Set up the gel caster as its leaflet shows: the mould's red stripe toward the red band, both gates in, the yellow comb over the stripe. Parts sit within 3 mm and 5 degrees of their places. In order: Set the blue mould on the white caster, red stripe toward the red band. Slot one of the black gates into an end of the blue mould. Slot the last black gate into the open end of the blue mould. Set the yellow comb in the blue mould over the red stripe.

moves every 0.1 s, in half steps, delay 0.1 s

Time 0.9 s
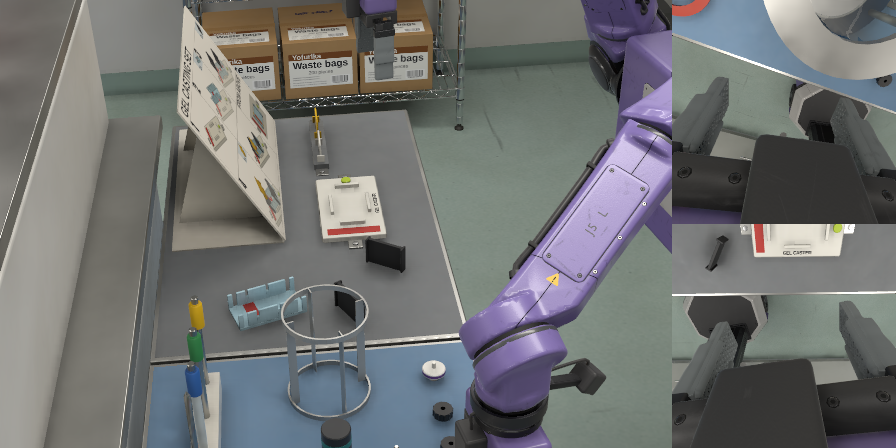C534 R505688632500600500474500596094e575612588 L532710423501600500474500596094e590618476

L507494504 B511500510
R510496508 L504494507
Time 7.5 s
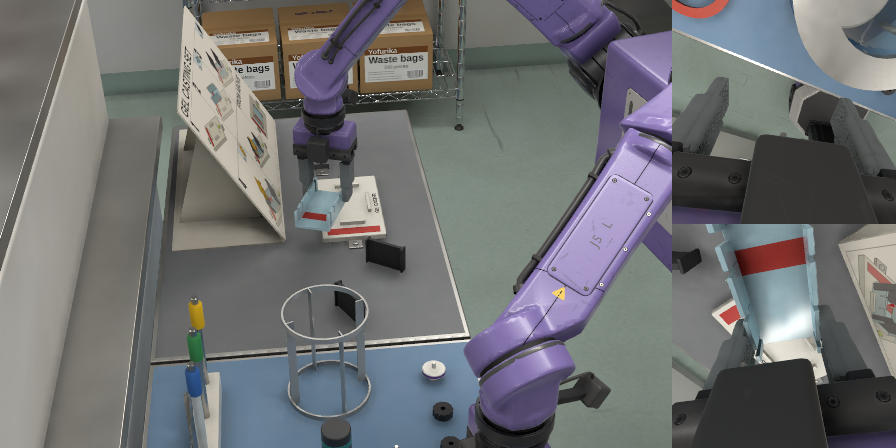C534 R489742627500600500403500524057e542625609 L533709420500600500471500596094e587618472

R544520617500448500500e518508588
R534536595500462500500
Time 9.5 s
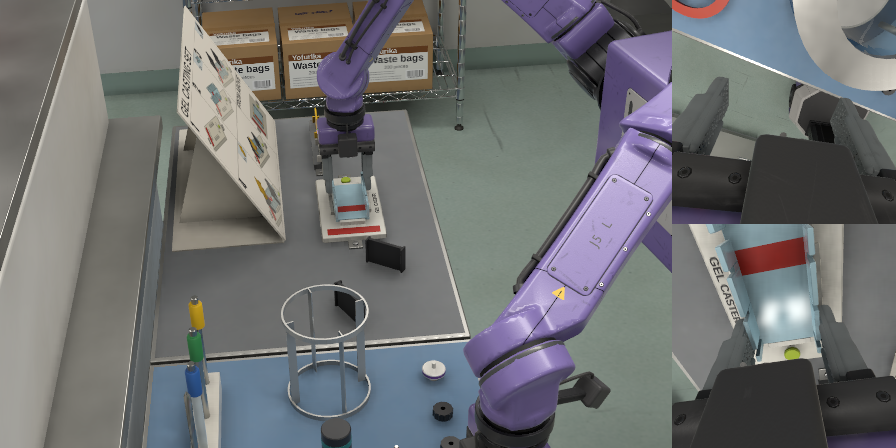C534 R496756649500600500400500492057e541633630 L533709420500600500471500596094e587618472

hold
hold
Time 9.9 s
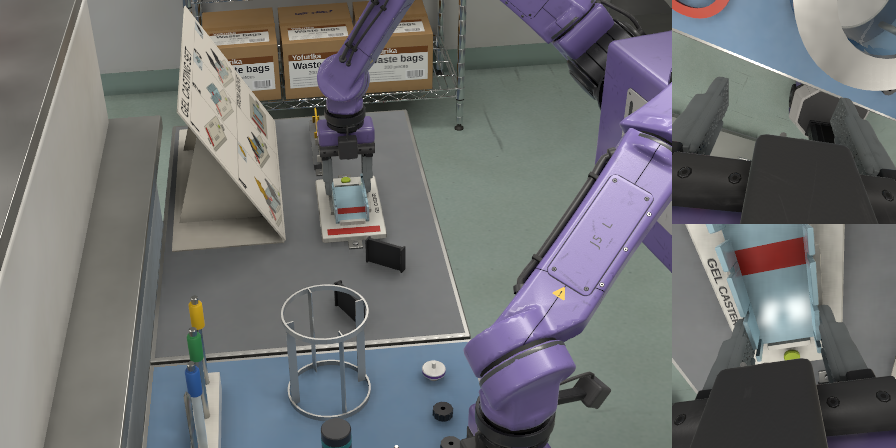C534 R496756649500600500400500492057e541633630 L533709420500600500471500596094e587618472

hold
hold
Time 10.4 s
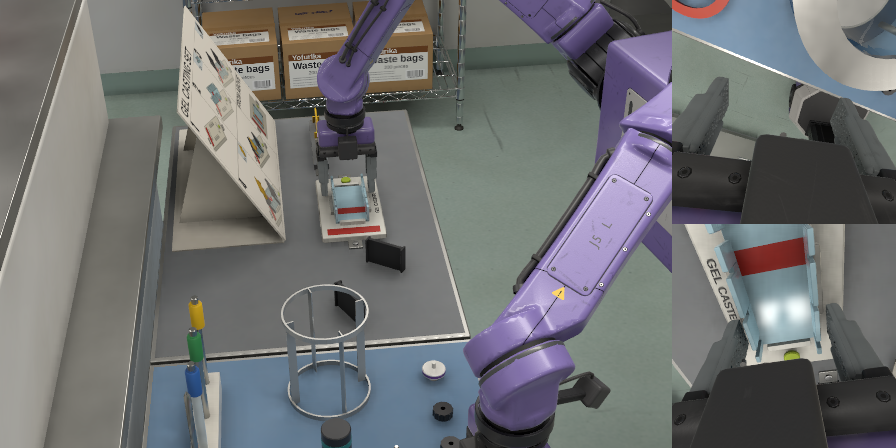C534 R496756649500600500400500492072e541633630 L532709420500600500471500596094e587618472

R501404487500496500500
R500398461500492500460
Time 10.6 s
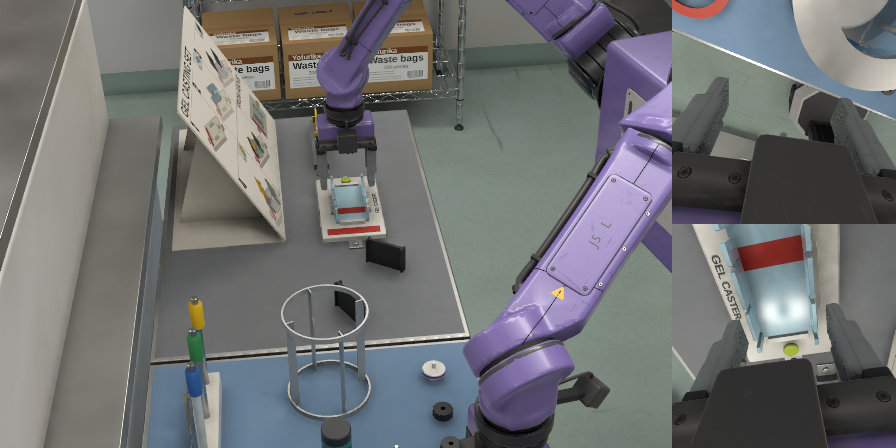C534 R496752649500600500400500491072e543630629 L532709420500600500471500596094e587618472

R502414425500486500500
R502444392500482498500
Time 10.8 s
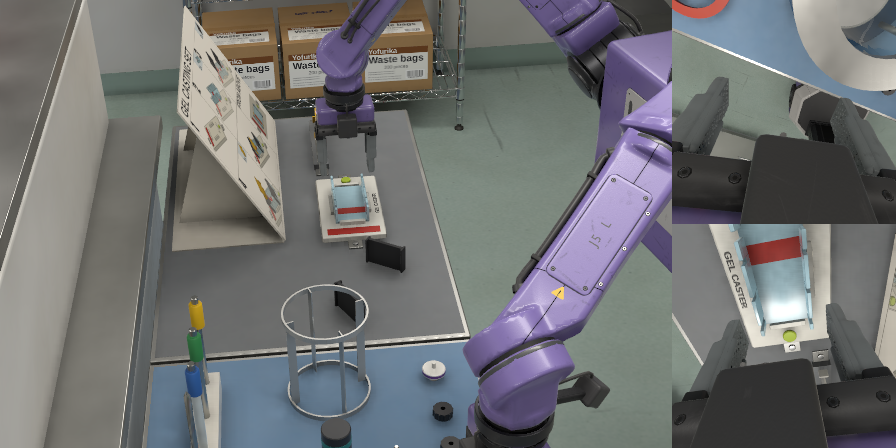C534 R496741646499600500401499489055e549622625 L533709420500600500471500596094e587618472

R501472374500478498500e514470431
R501488366500478498500
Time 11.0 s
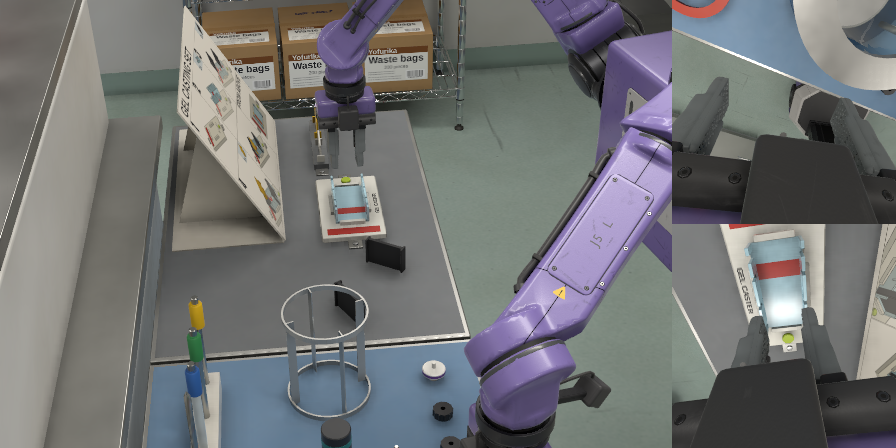C534 R496737639499600500401499485032e550620622 L533709420500600500471500596094e587618472

R501498364500476498500
R501500362500476500500
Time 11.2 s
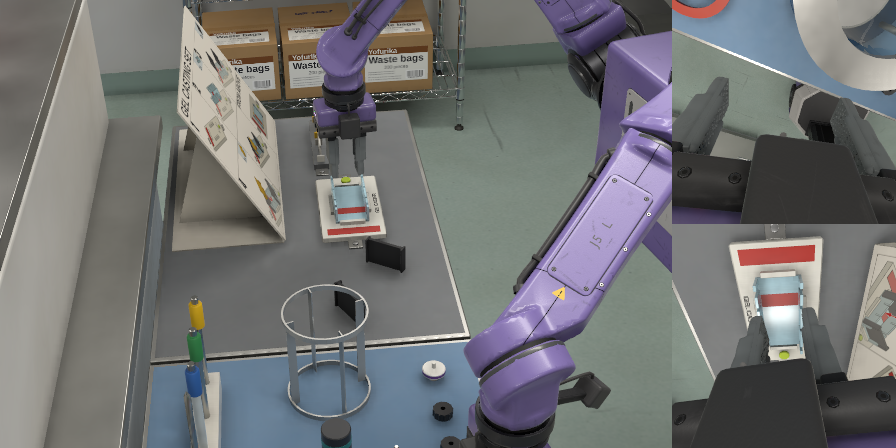C534 R496736628500600501402500478032e551618616 L533709420500600500471500596094e587619472

R502500361498474500500
R502500361498474500500
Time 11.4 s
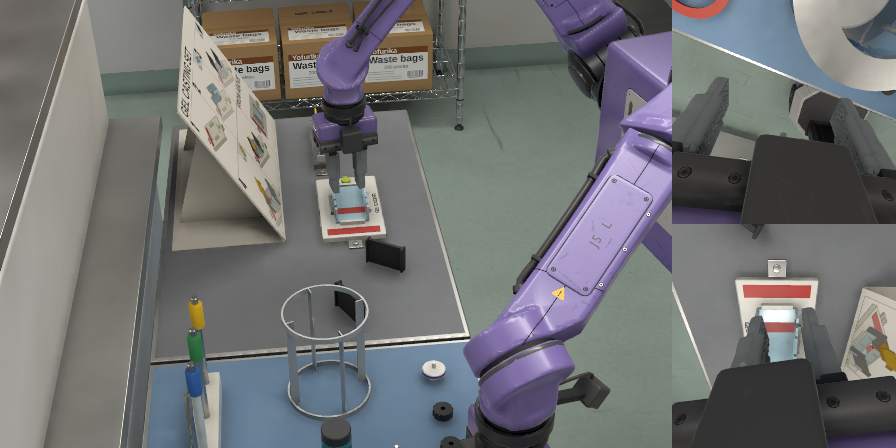C534 R496736617500600501404500472032e551617610 L532709420500600500471500596094e587619472

R502500361498476499500
R502502359498476499500e497504431
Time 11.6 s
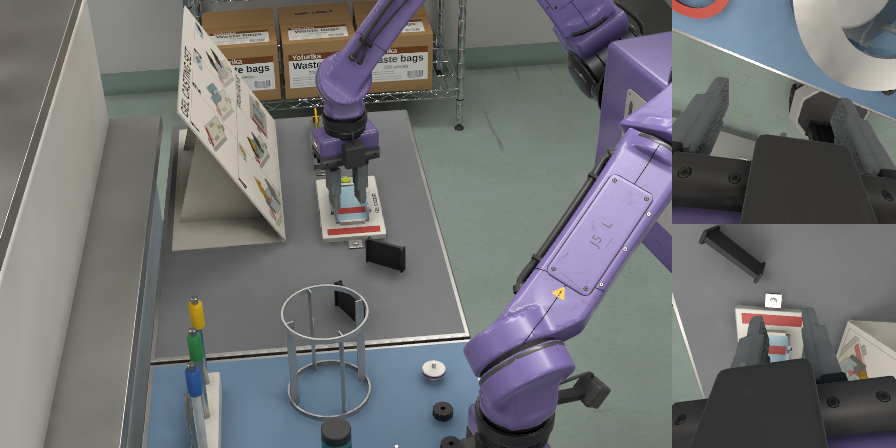C534 R496736605500600501407500464032e551617605 L533709420500600500471500596094e587619472

R500502360498478500500
R501514366498478500500
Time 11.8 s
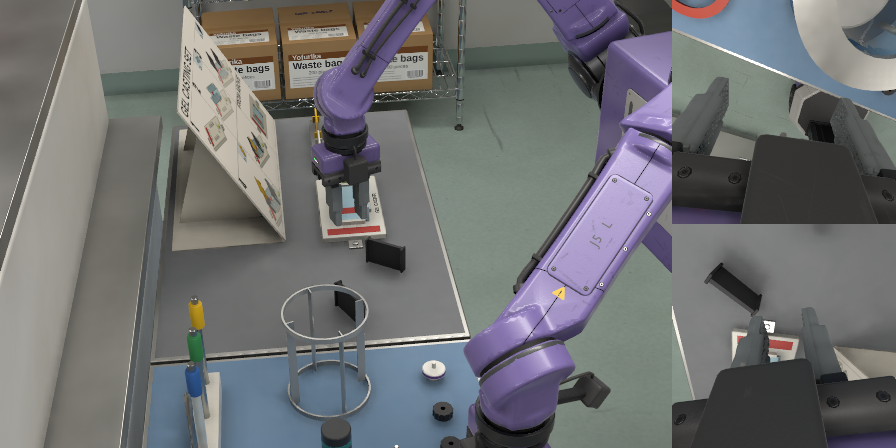C534 R496736593500600501409500458032e551617600 L533709420500600500471500596094e587618472

R500530378498480500500
R503546404500484500500
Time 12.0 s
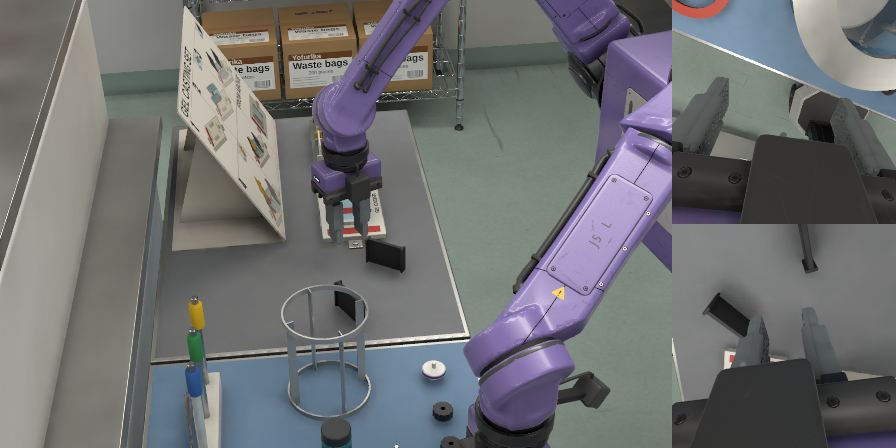C534 R496736582500600501412500452032e550618593 L533709420500600500471500596094e587618472

R499552438
R499544469498496500500
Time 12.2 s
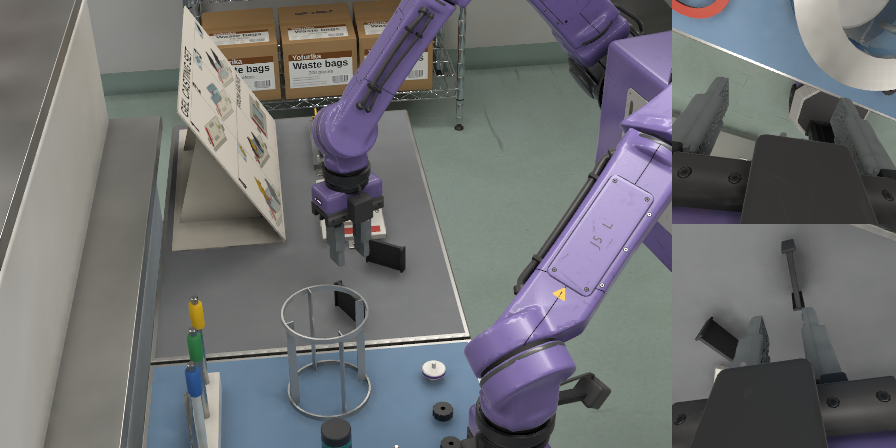C534 R496740573500600501415500448032e548621588 L533709419500600500471500596094e587618472

hold
R500510498
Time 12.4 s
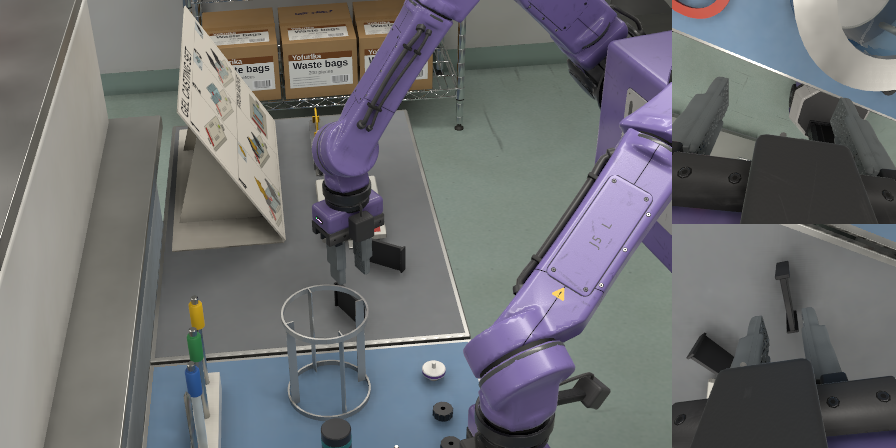C534 R496744569500600501416501446032e546624586 L532709419500600500471500596094e587618472

hold
hold
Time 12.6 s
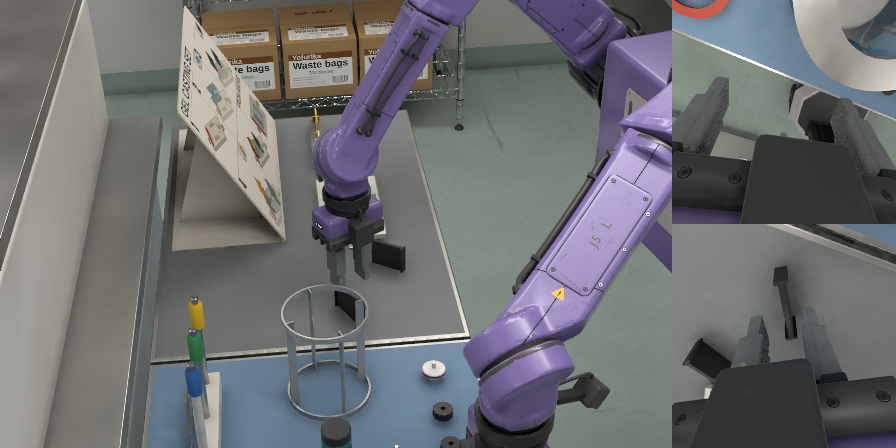C534 R496745569500600500416500446032e545624586 L532709420500600500471500596094e587618472

hold
R498522500
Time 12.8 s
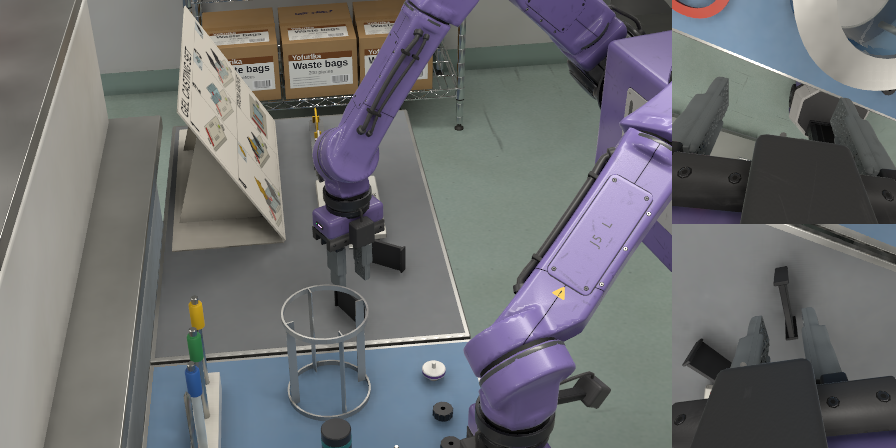C534 R496745569500600500416500446032e545624586 L533709420500600500471500596094e587618472

R497542503500502500500
R495556505
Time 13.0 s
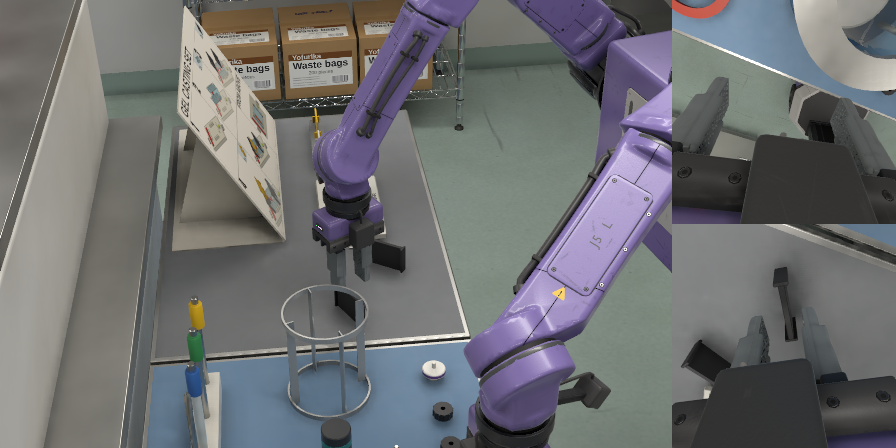C534 R496747569500600500416500446032e545625586 L533709420500600500471500596094e587618472

R493556506
R495540503
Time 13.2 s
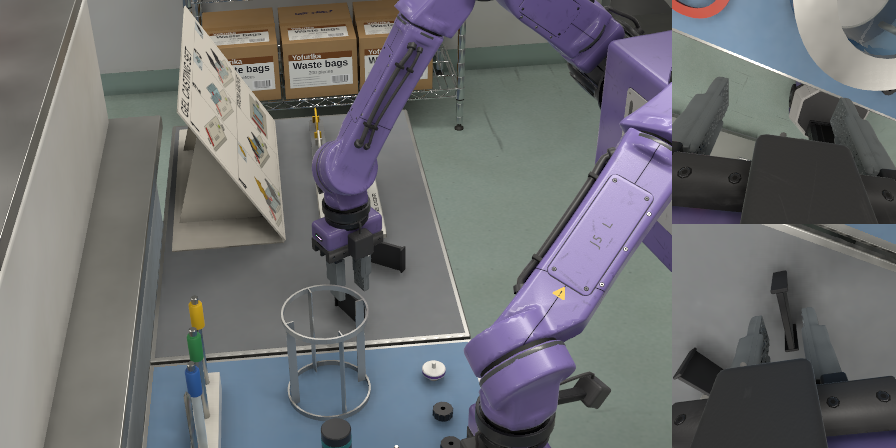C534 R496752569500600500415500447032e542628585 L533709420500600500471500596094e587618472

hold
hold
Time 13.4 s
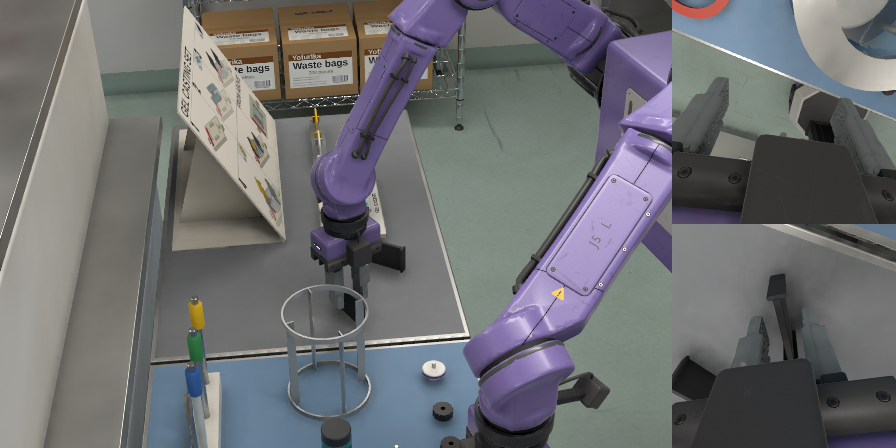C534 R495755570500600500415500447032e540631585 L532709420500600500471500596094e587618472

R502500501500500500468
hold
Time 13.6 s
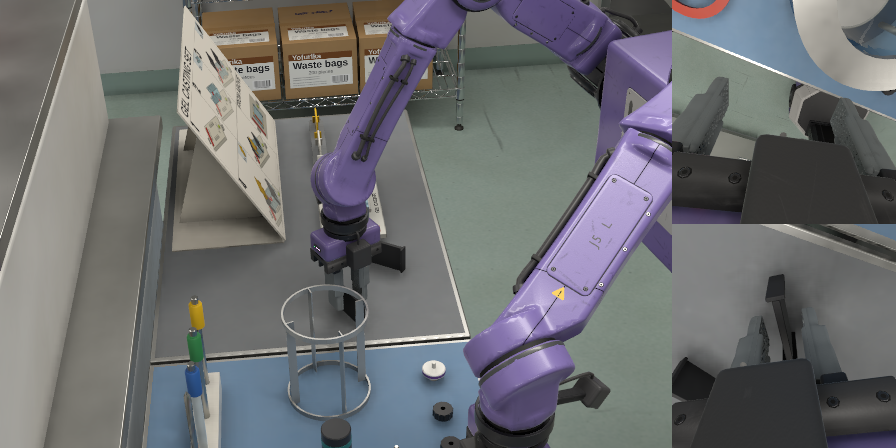C534 R495756570500600500415500447028e539631585 L533709420500600500471500596094e587618472

R500500500
hold
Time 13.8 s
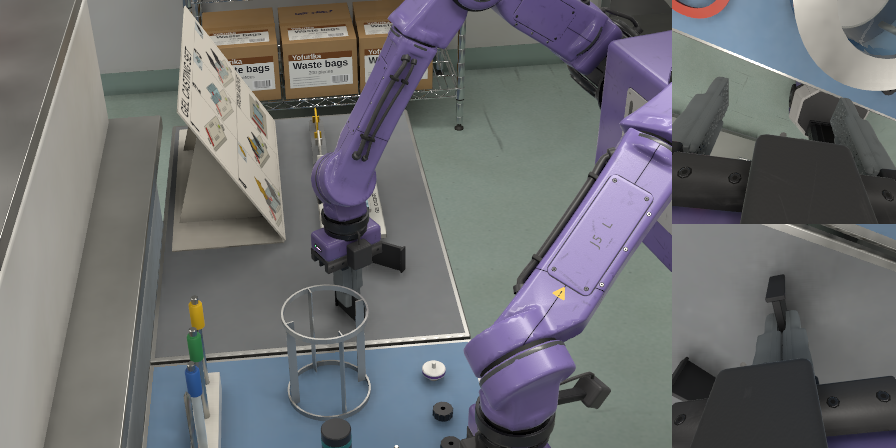C534 R495756570500600500415500447005e539631585 L533709420500600500471500596094e587618472

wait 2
R500476500
R501450504500504500500
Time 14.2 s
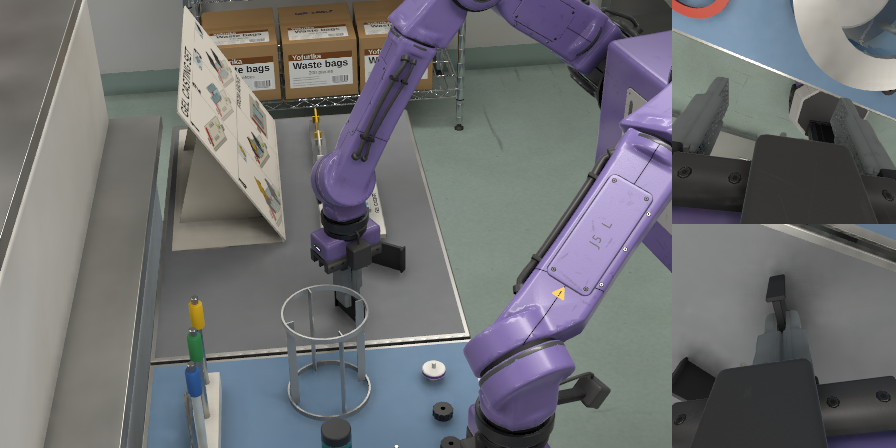C534 R495756570500600500415500447005e539631585 L533709420500600500471500596094e587618472

R500416516500524500500e549448506
R500398535500548500500e560440510
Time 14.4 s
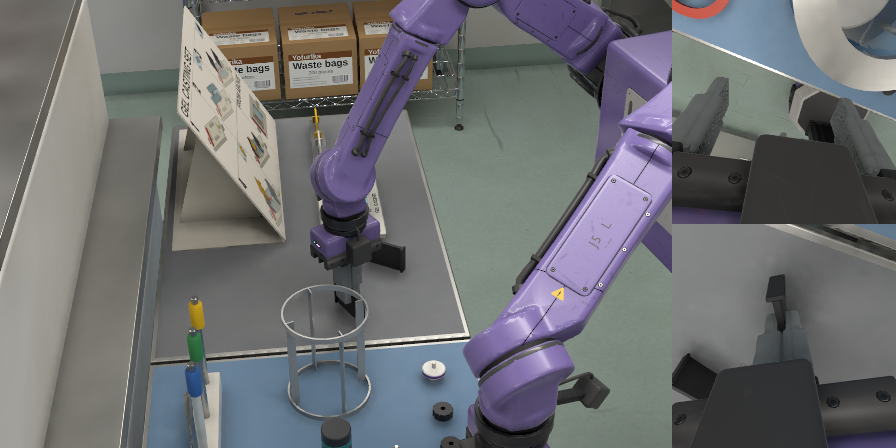C534 R495753570500600500415500447005e541629585 L532709420500600500471500596094e587618472

R501408570500570500500
R500432601500584500500
